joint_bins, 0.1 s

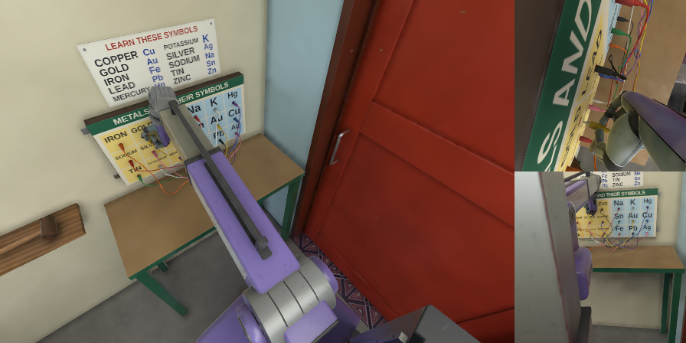R joints 11 98 183 19 -85 110, 786 -45 274, 50 70 -51, -20 -48 -85, 0, tips 18 36 105, 19 57 103, 7 32 71, -8 29 64, -17 31 57. Torso joints 656. Base. Camera 13 116 855, 48 -46 -74, -69 -72 0

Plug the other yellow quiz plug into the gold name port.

128 128 130 128 128 128 0 128 128 128 128 128 128 128 128 128 128 128 128 128 128 128 128 128 128 128
